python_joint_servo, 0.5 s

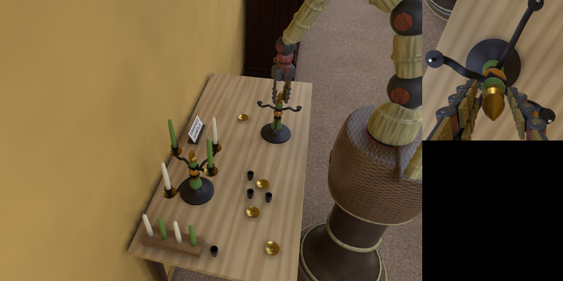R joints 30 19 37 97 0 28 -156, 471 -257 228, -1 0 -100, 81 58 -1, 40. Torso joints 419. Base. Camera 301 1000 1177, 28 -66 -70, -94 -35 -5
arm.servo_j([0.530, 0.323, 0.645, 1.690, -0.003, 0.488, -2.722])
arm.gripper.move(0.040)
torso.move(0.419)
base.move(0.000, 0.000, 0.000)

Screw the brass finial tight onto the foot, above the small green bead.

arm.servo_j([0.531, 0.362, 0.580, 1.729, -0.002, 0.475, -2.725])
arm.gripper.move(0.000)
